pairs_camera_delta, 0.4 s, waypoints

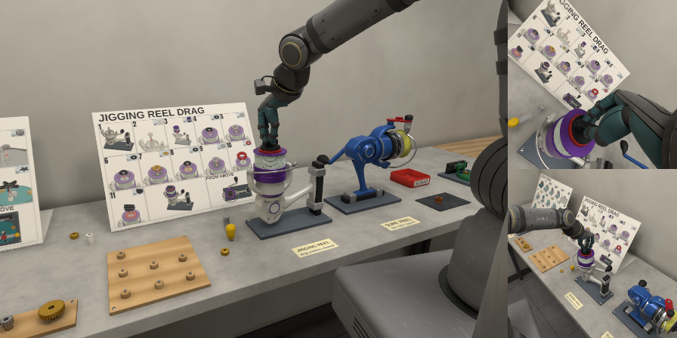R 33 -64 709, 0 95 33, -37 -30 88, 5, tips 7 29 103, 19 44 104, 6 49 105. Base. Camera 390, -1 -95 -33

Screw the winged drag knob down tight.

position x=+1 y=+0 z=-2 rotation rx=+0.1 ry=+20.8 rz=+6.8 grip=-5 thumb thumb_x=+14 thumb_y=+37 thumb_z=-24 index index_x=-4 index_y=-17 index_z=-10 middle middle_x=-3 middle_y=-25 middle_z=-16 | base forward=+0 left=+0 turn_left=+0.0
